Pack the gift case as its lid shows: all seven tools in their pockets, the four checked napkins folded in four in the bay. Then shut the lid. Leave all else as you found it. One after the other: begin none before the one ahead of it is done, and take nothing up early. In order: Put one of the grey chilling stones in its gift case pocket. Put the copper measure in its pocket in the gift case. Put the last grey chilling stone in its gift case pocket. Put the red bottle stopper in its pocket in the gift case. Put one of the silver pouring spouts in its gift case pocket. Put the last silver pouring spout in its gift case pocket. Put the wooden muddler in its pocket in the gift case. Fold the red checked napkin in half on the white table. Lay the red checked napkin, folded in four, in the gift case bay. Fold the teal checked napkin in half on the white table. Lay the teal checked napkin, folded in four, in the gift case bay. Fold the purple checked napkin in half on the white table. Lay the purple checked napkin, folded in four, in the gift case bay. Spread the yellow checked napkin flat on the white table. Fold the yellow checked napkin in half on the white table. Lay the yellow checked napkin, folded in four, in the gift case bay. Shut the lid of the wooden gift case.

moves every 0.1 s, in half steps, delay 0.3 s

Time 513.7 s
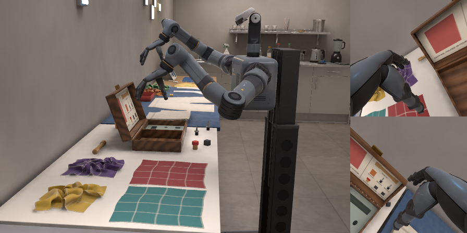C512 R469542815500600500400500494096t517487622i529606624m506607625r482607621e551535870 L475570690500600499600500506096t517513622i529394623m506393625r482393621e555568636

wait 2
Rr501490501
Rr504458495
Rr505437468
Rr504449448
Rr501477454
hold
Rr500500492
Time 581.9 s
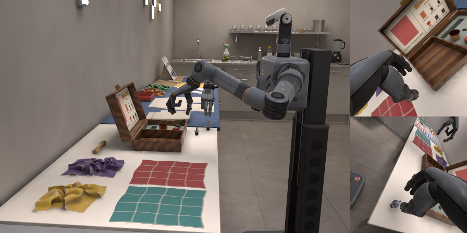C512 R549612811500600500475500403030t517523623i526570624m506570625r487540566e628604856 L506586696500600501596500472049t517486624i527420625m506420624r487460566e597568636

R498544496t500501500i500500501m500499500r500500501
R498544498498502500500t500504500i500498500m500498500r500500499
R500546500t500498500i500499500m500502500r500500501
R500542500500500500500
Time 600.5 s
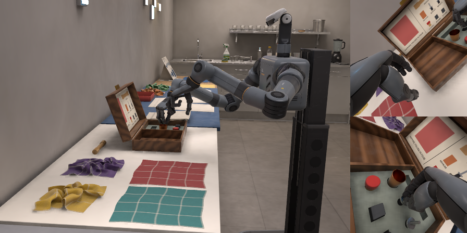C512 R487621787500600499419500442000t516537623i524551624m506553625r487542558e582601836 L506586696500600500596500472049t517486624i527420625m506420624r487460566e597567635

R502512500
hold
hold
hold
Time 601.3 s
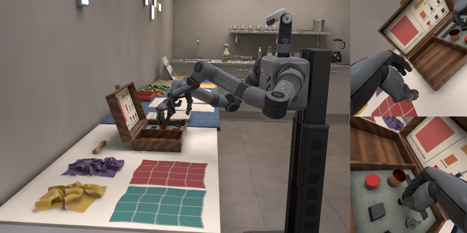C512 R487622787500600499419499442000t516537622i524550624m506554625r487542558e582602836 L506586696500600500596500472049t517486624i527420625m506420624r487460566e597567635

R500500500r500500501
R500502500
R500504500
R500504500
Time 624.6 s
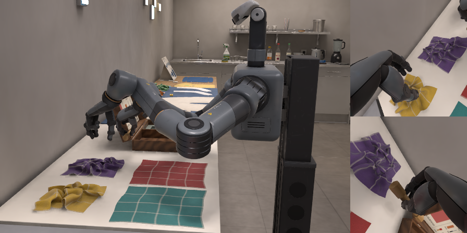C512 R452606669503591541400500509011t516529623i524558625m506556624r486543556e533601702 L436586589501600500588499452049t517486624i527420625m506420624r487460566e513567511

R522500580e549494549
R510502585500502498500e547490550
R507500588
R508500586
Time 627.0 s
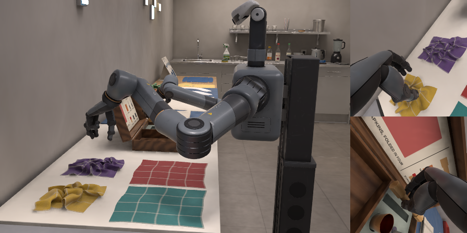C512 R471607768504590543400500509011t517529623i524558625m506555624r486543556e576592733 L437586589501600500588500452049t517486624i527420625m506420624r487460566e513567511

R495550511
R494538501
R498520498
R500506498t502516496m500496499
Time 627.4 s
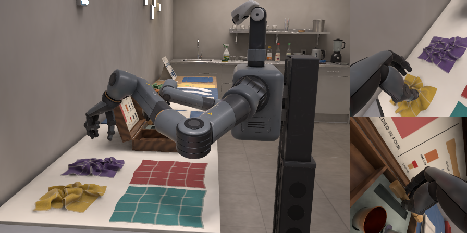C512 R470615780504590543400500510011t517529624i524558625m506555624r486543556e574591733 L436586589501600500588500452049t517486624i527420625m506420624r487460566e513567511

hold
hold
R502504498502498500500
R502510498
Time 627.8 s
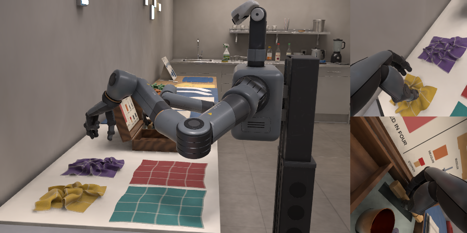C512 R469621780504590544400500510011t517529624i524558625m506556625r486543556e574593732 L436586589501600500588499452049t517486624i527420625m506420624r487460566e513567511

R502512498502498500500
R504510498502498500500
R504512496
R504512496502498500500t502515495i499491497m500492496
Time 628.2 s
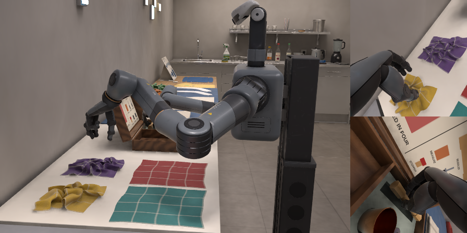C512 R469622780504589544400500509011t516529624i524558625m506556625r486543556e575593732 L436586589501600500588499452049t517486624i527420625m506420624r487460566e513567511

R502508498t500508497
Rt499495502i500504502m500501501r500497511
Rt499497503i500505502m500502503
Rt500499502
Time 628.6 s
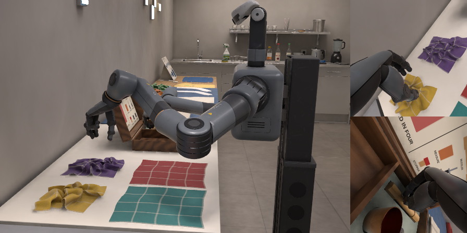C512 R470624779503589546400500507000t518540621i524551622m506551623r486543556e576594731 L437586589501600500588500452049t517486624i527420625m506420624r487460566e513567511

R500496500t500497501i500505501m500508501
R502480500i500503500
R504458500t500499500i500501500m500505500
R509438491498500500500t500496500i500504500m500506500
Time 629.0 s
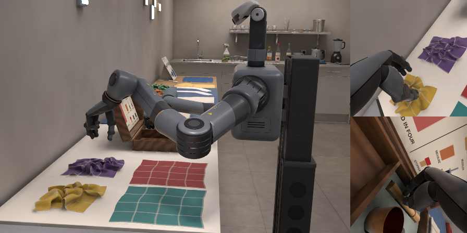C512 R470625779503589546400500507000t517537623i524556625m506551625r487540566e576594731 L436586589501600500588500452049t517486624i527420625m506420624r487460566e513567511

R514428481494500501500t500498500i500502500m500503500
R522434462488502501500t500493500i501506500m500507500
R529446445484502500500t500498500i500502500m500502500
R532454437482502500500t500493500i501507500m500506500
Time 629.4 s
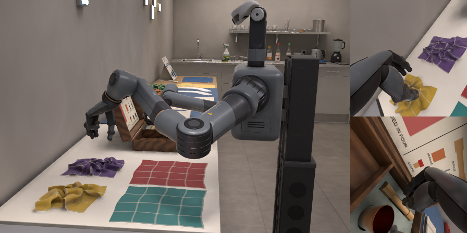C512 R471615778503589545400500507009t517534624i525560625m506560625r487540567e577591733 L436586589501600500588499452049t517486624i527420625m506420624r487460566e513567511

R534456434482502502500t500498500i500502500m500502500
R534458432480502502500t500493500i501507500m500507500
R532458435480500500500t500498500i500502500m500502500
R530460439482500500500t500493500i501507500m500506500
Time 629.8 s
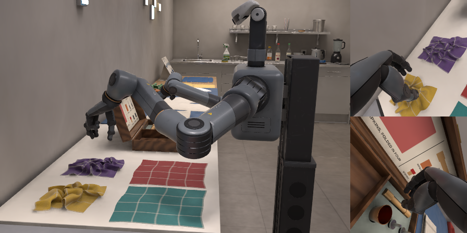C512 R476604768502593537400500508017t517530624i525564625m506564625r487540567e580591734 L437586589501600500588499452049t517486624i527420625m506420624r487460566e513567511

R527464445484502500500t500498500i500502500m500501500
R520472458488502499500t500494500i501506500m500506500
R515480470490500499500
R508490483
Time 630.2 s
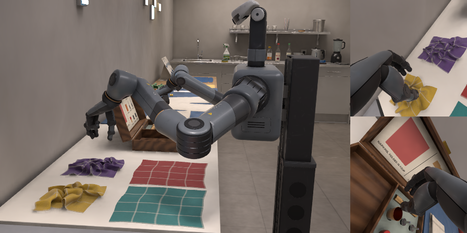C512 R483595753501597524400499508028t517524624i526569625m506569625r487540567e584592732 L437586589501600500588499452049t517486624i527420625m506420624r487460566e513567511

Ri500501500
hold
hold
B499500500
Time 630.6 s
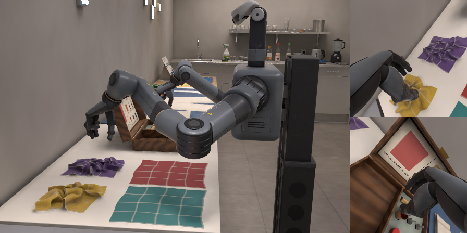C512 R486591746502598518400500509039t517519624i526575625m506575625r487540567e584593732 L437586589501600500588500452049t517486624i527420625m506420624r487460566e513567511

B491500500
B476500500
B460500500
B452500499
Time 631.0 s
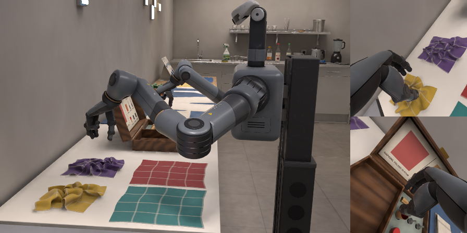C512 R486591746502598517400500509040t517519624i526575625m506575625r487540567e584593732 L437586589501600500588499452049t517486624i527420625m506420624r487460566e513567511

B451500499
B458500499
B471500499
hold
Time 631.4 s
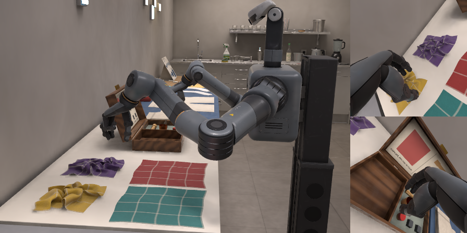C512 R504591743502598517400500509040t517519624i526575625m506575625r487540567e598593730 L454586586501600500588500452049t517486624i527420625m506420624r487460566e528567508

hold
hold
hold
hold
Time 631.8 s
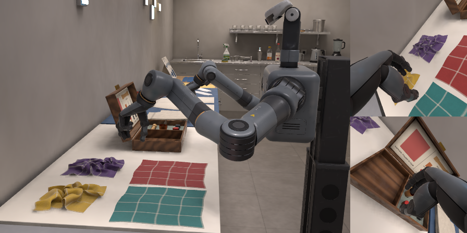C512 R514591742502598517400500509040t517519624i526575625m506575625r487540567e611593728 L464586585500600500588500452049t517486624i527420625m506420624r487460566e540567507

hold
hold
hold
hold
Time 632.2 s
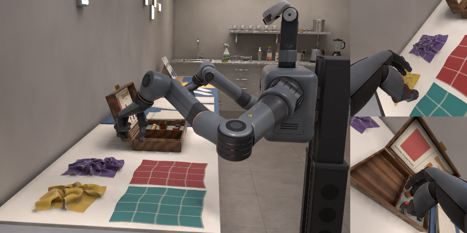C512 R514591742502598517400500509040t517519624i526575625m506575625r487540567e611593728 L464586585501600500588500452049t517486624i527420625m506420624r487460566e540567507

hold
hold
hold
hold
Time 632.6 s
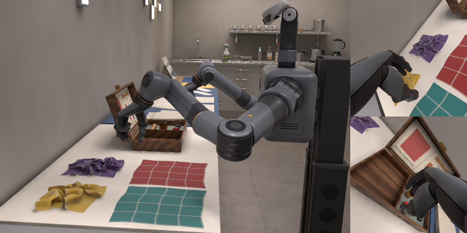C512 R513591742502598517400500509040t517519624i526575625m506575625r487540567e611593728 L463586585501600500588499452049t517486624i527420625m506420624r487460566e540567507

R496502480498500500500 L509504505500496500500
R492502457496500500500t500499500i500501500m500501500 L519506512500492500500
R487502433496500500500 L530512517500490500500
R484504419494500501500t500498500 L538514522500486500500
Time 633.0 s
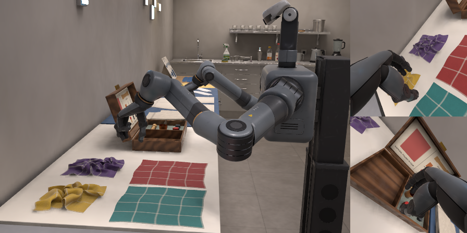C512 R513591742502598517400500509040t517519624i526575625m506575625r487540567e611593728 L463586585501600500588500452049t517486624i527420625m506420624r487460566e540567507

R481506411494500501500t500499500 L541516524500484500500
R481504411492500501500t500499500i500501500m500501500 L541516524500484500500
R481504411492500501500 L539516524500486500500
R481506411492498501500t500499500i500501500m500501500 L539516524500486500500
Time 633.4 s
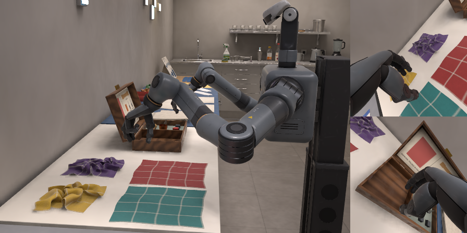C512 R510592724502599513400500509042t516517624i526576625m506576625r487540567e607594727 L471589590500600500592500462049t517486624i527420625m506420624r487460566e541569507

R481506411492498501500i500501500 L541516524500486500500
R483504411492500501500t500498500i500501500m500501500 L541516524500486500500
R483504411492500501500 L539516524500484500500
R483504411494500503500i500501500m500501500 L539516524500484498500t500499500i500501500m500501500
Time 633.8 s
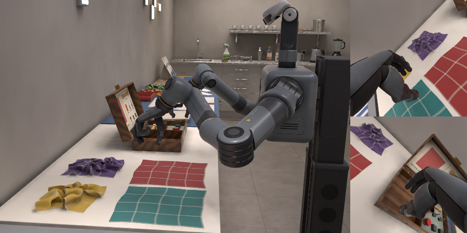C512 R506594705501600508400501509044t516517624i526577625m506577625r487540567e600596726 L480593596500600500596500472049t517486624i527420625m506420624r487460566e540572509

R481506411494500503500i500501500m500501500 L539518524500486498500
R481508411492498501500i500501500m500501500 L536522523498486500500
R484518415492498501500i500501500 L532528519498488500500
R488530421494500501500 L526534516500490500500
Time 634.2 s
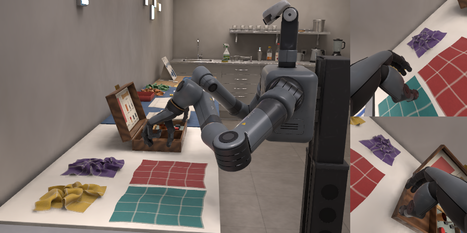C512 R502595686500600504400500509046t516515624i526578625m506578625r487540567e589597723 L488596601500600501599500483048t517486624i526421625m506421624r487460566e538577513

R491542433 L517538510
R495548448 L507538505
R496544462 L502532502
R497532474 L500522500
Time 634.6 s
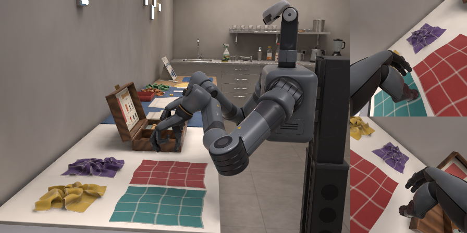C512 R499601669500600500400500509047t516515624i526579625m506579625r487540567e582600718 L493603604499600500600501491048t517485624i526421625m506421624r487460566e538581516

R499516488 L500510500
R500506496
hold
hold
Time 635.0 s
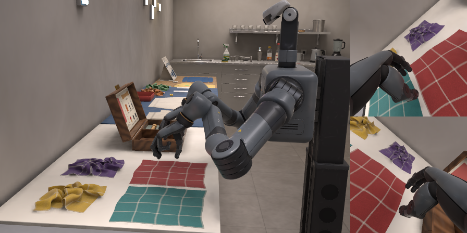C512 R499608664500600500400500509047t516515624i526579625m506579625r487540567e582601716 L493608605500600500600500490048t517485624i526421625m506421624r487460566e540582516

R502508502 L500510500
R502518502 L500520500
R504530504 L500530500
R504538504 L498536500500498500500e508504495
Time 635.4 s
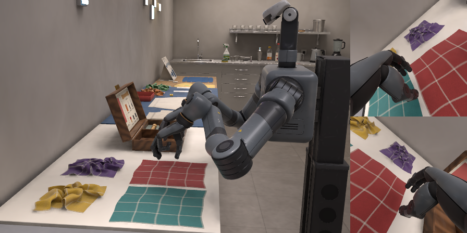C512 R499609663500600500400500509047t516515624i526579625m506579625r487540567e582602716 L493609605499600500600501490048t517485624i526421625m506421624r487460566e540582515

R503542506 L498538500
R503542506 L498538500
R504542504 L500540498
R504542504 L500540500
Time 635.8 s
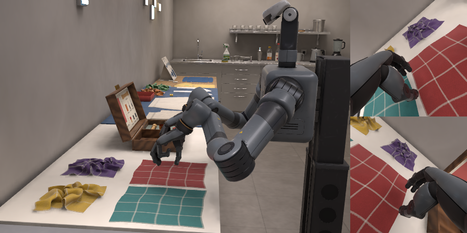C512 R500616664500600500400500509047t516515624i526579625m506579625r487540567e586603716 L493615605500600500600500491048t517485624i526421625m506421624r487460566e541584515

R504542504 L498540500
R504540504 L498538500
R502538504 L500536500
R500534502 L500532500
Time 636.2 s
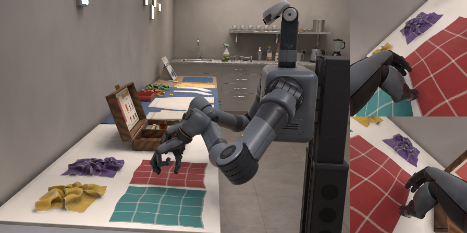C512 R500625665500600500400500509047t516515624i526579625m506579625r487540567e592604716 L493624604500600500600500491048t517485624i526421625m506421624r487460566e544586515

R500526500 L500524498
R502520500 L500518500
L500510500
R500504500t501499500
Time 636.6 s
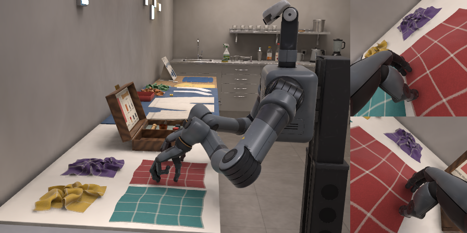C512 R501633666500600500400500509047t516515624i526579625m506579625r487540567e595604716 L493631604500600500600500491048t517485624i526421625m506421624r487460566e546588515

hold
hold
R500504500t501503500i500497500m500497500 Lt500497500i500503500m500502501
Rt501505500i500495500m500495500 Lt500495500i500505500m500504500
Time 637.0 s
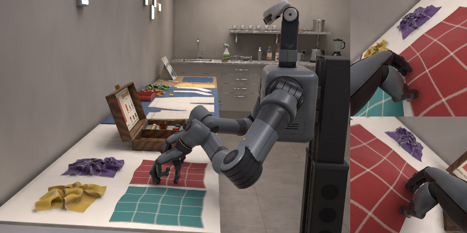C512 R501634666500600500400500509047t516515623i526579625m506579625r487540567e596605716 L493633604499600500600501491047t517485624i526421625m506421624r487460566e546589515

Rm500495500 Lm500505500
Rt500505500i500495500m500495500 Lt500496500i500505500m500505500
Rt500504500i499495500m500495500 Lt500496500i499505500m500504500
Rt500504500i500495500m500495500 Lt500496500i500505500m500504500
Rt500504500i499495500m500495500 L500504500500500498500t500496500i499505500m500504500
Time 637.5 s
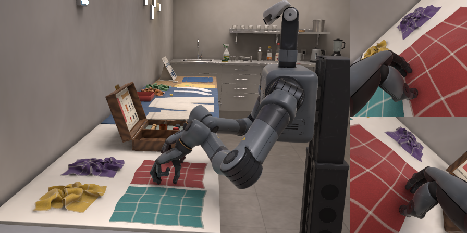C512 R501634666500600500400500509040t517518623i526574625m506574625r487540567e596605716 L493633604499600500600501491040t517481624i526425625m506425624r487460566e546589515

Rt500504500i499495500m500495500 Lt500496500i499506500m500504500
Rt500505500i499494500m500495500 Lt500496500i499506500m500504500
Rt500505500i499494500m500495500 Lt500495500i499506500m500504500
Rt500505500i499494500m500495500 Lt500495500i499506500m500504500
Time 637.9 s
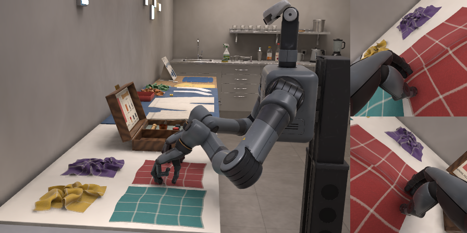C512 R501634666500600500400500509031t516521624i525568625m506568625r487540567e596605716 L493633604499600500600501491030t517477624i526431625m506431624r487460566e546589515

Rt501505500i499494500m500495500 Lt500495500i499506500m500504500
Rt501505500i499494500m500495500 Lt500495500i499506500m500504500
Rt500505500i499494500m500495500 Lt500495500i499506500m500504501
Rt500506500i499493500m500495500 Lt500495500i499506500m500504501
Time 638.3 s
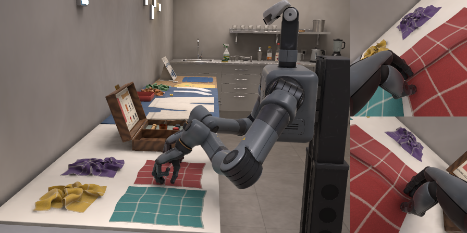C512 R501634666500600500400500509021t516524624i525562625m506562625r487540567e596605716 L493633604499600500600501491020t517473624i525437625m506435624r487460566e546589515

Rt500506500i499493500m500495500 Lt500495500i499507500m500505500
Rt500506500i499493499m500494500 Lt500495500i499507499m500506500
Rt500506500m500494500 Lt500494500i499507499m500506500
Rt500507499m500494499 Lt500493499m500506499
